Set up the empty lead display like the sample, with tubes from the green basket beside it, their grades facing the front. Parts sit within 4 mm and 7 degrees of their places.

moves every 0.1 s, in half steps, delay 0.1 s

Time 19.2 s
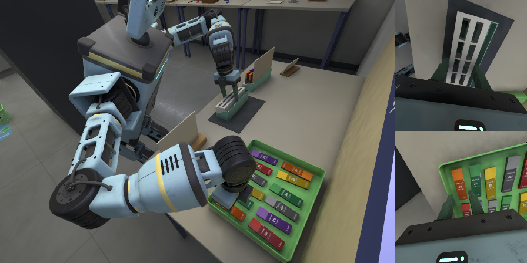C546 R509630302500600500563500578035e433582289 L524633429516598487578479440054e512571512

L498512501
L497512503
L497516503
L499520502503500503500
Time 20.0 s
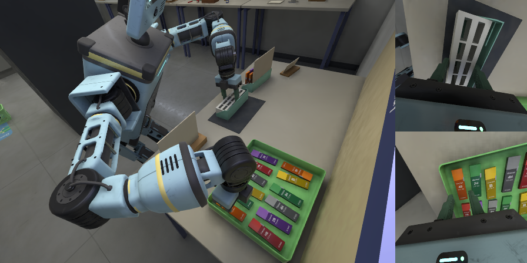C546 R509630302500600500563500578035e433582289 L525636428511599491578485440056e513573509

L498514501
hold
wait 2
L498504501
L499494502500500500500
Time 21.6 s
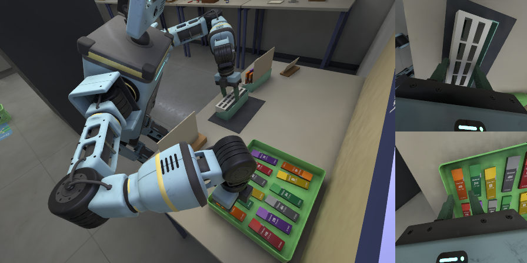C546 R509630302500600500563500578035e433582289 L525634428514598488577482439056e513571511

L501500498484500483500
L501500498479500478500
L502500499481500478500
L500502500489500487500
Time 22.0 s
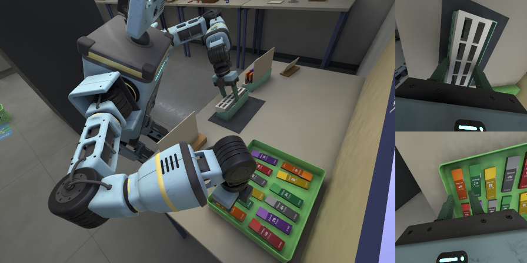C546 R509630302500600500563500578035e433582289 L525634428530592475572461443056e511572517

L500504500
R500500500 L500508500
L500512500500500500500
L500514500
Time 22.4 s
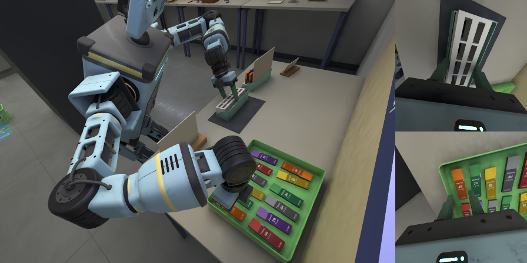C546 R509630302500600500563500578035e433582289 L525635428530592475572460443056e511574518

L500516500501500502500
L501514498505500505500
L502512499506500508500
L502506499505500505500
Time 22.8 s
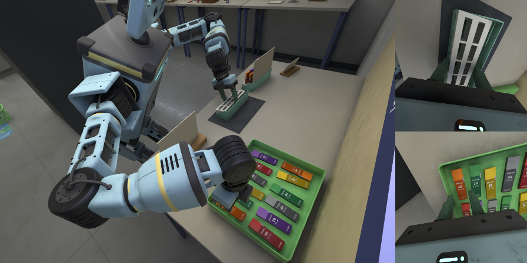C546 R509630302500600500563500578035e433581289 L525638428527594477574465442056e512575516

hold
hold
R501510498489502510500 L500502500500500500504
R499522498478502519500 L500500500500500500510
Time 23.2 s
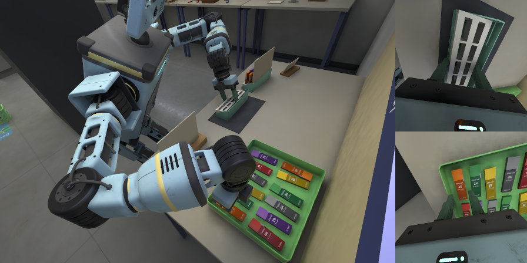C546 R509632302496600495563507577035e434582290 L525638428527594478574465442056e512575516

R500536500479502517500 L499500502500500500505
R500544500484500512500
R498546499
R498540499 L498496501
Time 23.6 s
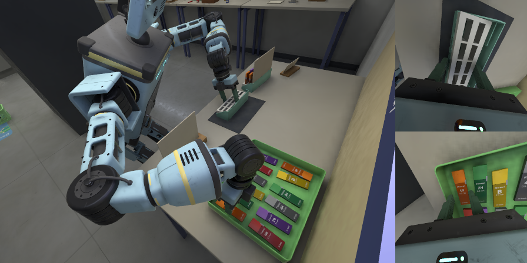C546 R509640302488598485562519576035e441583291 L525638428527594478574465442061e512575516

R500528500 L494470507501500502500e496476507
R500516500502502499500e502506501 L493444512506500508500e492460506
R500506500507502496500e488498497 L504438516518500519500
R500504500511500490500 L520446511529500532500
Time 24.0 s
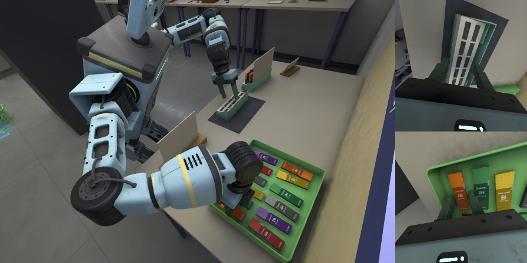C546 R509644302489599488563516576035e440584291 L525629431520597484576474440061e511568516

R502506499514500487500 L523460506528500534500
R502506501516500486493 L517472505522500527500
R499504502513500491500 L510484503513500514500
R499500502505500497493
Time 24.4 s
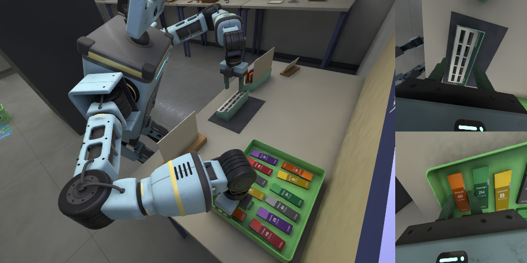C546 R509645302498600498564503577029e434584290 L528622432500600499579499438061e512565507

hold
L500502500500500500500
R500500500500500500493
R501500498500500500504
hold
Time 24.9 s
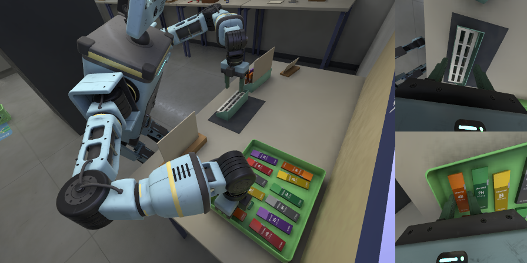C546 R509644302498600498564503577028e434584290 L528622432500600500579500438061e512565507

R500500500
hold
hold
R501462502505504495500 L512492476486484507493
R506424508513512489500 L524482450472468513500
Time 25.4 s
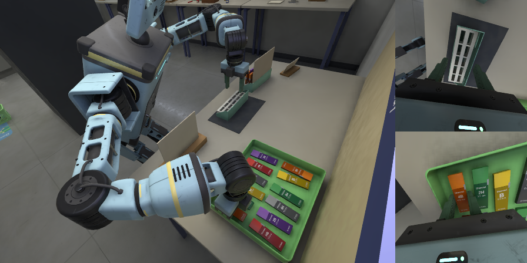C546 R509639302501600501566499575028e433584289 L530621428497600493583498445054e512566507

R522414527526520480500 L531478440465462515500
R540428550536528472500 L532476436463460515493e503516497
R560450572539530471500 L533476436463460515500
R574466588537530470500e512496501 L533474436463460515493
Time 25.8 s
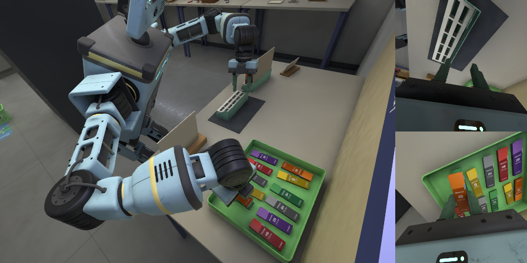C546 R519625314522595524576468557028e431583289 L537616415493593465596497472041e513570506

R579474593537530470500e516494502 L535476437463460515500
R578474595537530470500 L537476438462460517493
R577476593537530470500 L535474439462460517500
R579474593537530470500 L537470438463460515493
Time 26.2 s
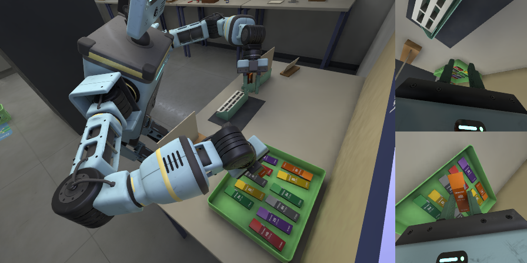C546 R536619334548578539576440526028e435583290 L545610401497579439600505502027e514576504

R580474590537532470500 L537474439465460515500
R580474588537532470500 L539474440465460515500
R575474582535528470500 L536474443465462515500e501512488
R569474576532526471500 L534474449465464514500
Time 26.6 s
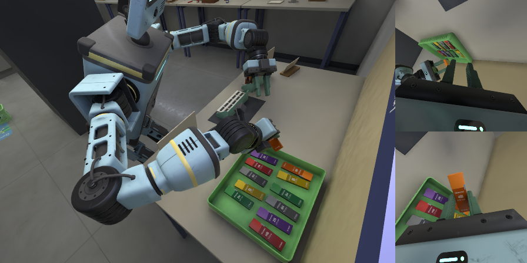C546 R553613353572554544563423493028e444585292 L553605389510561421594521527026e515580501

R563474573530526475500e551530520 L533478455470468513500
R558478569529524477500e555556527 L530480458472472511497
R548482554524520480500e545564526 L523482467477476508497
R526490526e524538517 L513490483
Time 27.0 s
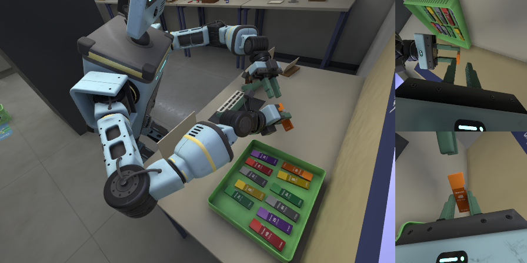C546 R563609365584536541549418470028e454594297 L559601381521547414586533539023e515581498

R507496506 L502498494498496501500
R499498498501500498500
R498502499
hold
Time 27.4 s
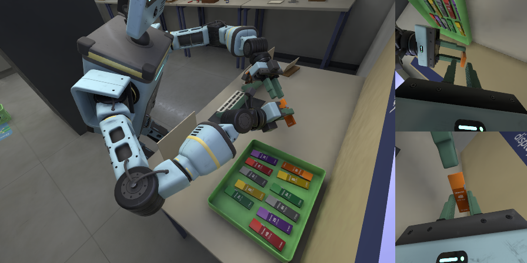C546 R564609366585534540547418469028e455596298 L559601381522546414585534540023e515580497

hold
hold
L509508488500498500497
L516518477502498501500
L514520471
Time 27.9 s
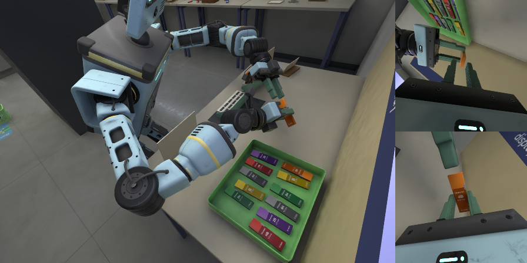C546 R564609366585534540547418469028e455596298 L561602379523546414585534541020e515582494

L509514473
L505510483
L502506492501500498493
hold
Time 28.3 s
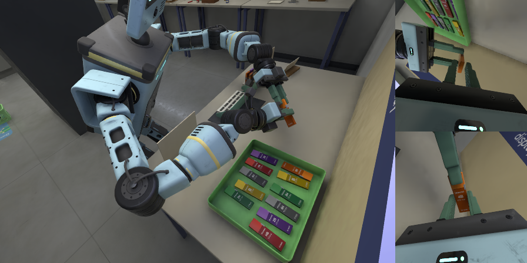C546 R564609366585534540548418469028e455596298 L562605374523547415585534541014e515583489

L500500500500500500495
hold
L502500501500498500497
hold
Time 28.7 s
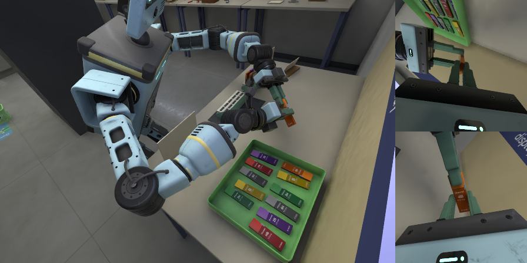C546 R564609366585534540548418469028e455596298 L562605374523547415585533541009e515583489

R500500500500502500510
hold
hold
hold
